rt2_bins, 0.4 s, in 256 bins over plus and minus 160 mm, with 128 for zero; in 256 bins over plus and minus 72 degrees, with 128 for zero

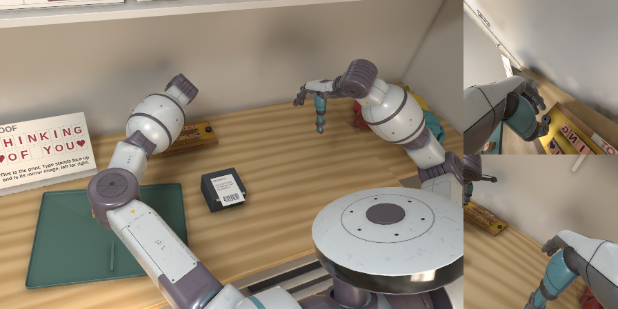R 720 -282 245, 0 0 -100, 100 0 0, 119, tips 21 -14 152, 30 130 154, 6 130 155. L 953 216 71, 1 2 -100, -33 -95 -2, 28, tips 22 -34 154, 34 -82 154, 9 -82 155. Base. Camera -13 418 1018, 60 -35 -72, -39 -91 12

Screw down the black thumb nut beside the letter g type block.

0 128 128 128 128 128 128 0 128 128 128 128 128 128 128 128 128 128 128 116 128 128 128 195 128 128 128 128 128 128 128 128 128 128 128 128
